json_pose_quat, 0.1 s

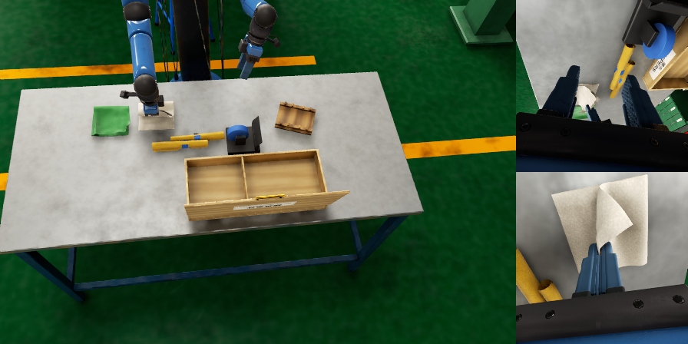R 497 -200 929, -24 1 -97, -97 4 24, 3. L 457 144 1071, 24 -34 -91, 97 0 26, 54. Base. Camera 1534 -88 2312, -46 15 -88, 18 98 8
{"right": {"position": [0.497, -0.200, 0.929], "rotation": [0.083, 0.686, -0.718, -0.087], "gripper": 0.003}, "left": {"position": [0.457, 0.144, 1.071], "rotation": [0.213, 0.705, 0.676, -0.031], "gripper": 0.054}, "base": [0.000, 0.000, 0.000]}

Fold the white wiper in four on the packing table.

{"right": {"position": [0.499, -0.200, 0.927], "rotation": [0.094, 0.684, -0.716, -0.099], "gripper": 0.000}, "left": {"position": [0.456, 0.143, 1.071]}}
